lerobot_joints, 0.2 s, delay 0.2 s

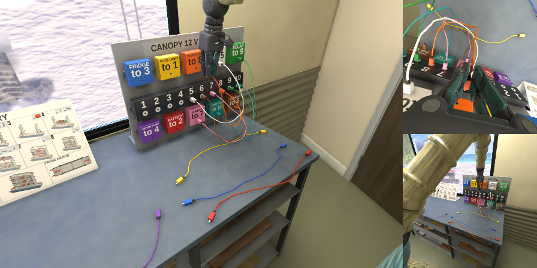R joints 145 29 12 89 -38 -53 16, 838 -400 1187, 17 -1 -99, 6 100 0, 14. Torso joints 706. Camera 231 162 1439, 64 -54 -55, -66 -75 -3
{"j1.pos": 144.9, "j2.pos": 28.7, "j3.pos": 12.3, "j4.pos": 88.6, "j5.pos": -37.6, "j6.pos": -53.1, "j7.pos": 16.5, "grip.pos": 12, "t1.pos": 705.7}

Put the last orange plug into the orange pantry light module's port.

{"j1.pos": 143.3, "j2.pos": 28.0, "j3.pos": 12.3, "j4.pos": 84.5, "j5.pos": -36.2, "j6.pos": -54.9, "j7.pos": 17.1, "grip.pos": 0, "t1.pos": 705.7}
